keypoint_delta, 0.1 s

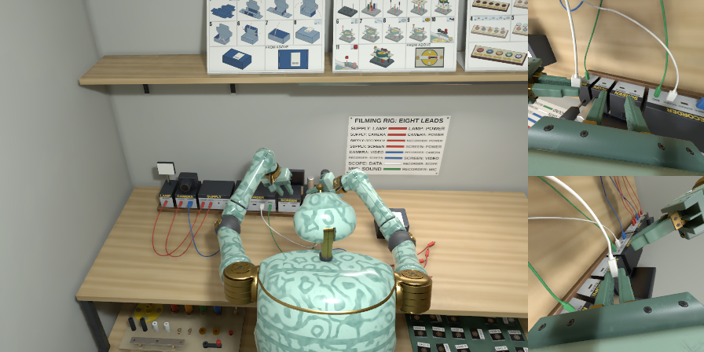R 140 1093 1454, -81 50 31, -46 -86 21, 10. L 40 1081 1456, 38 90 21, -90 31 31, 33. Base. Camera 1262, -3 57 82, 100 4 0

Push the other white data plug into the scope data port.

R500499499496492503504509499 L528475479535493492527480486
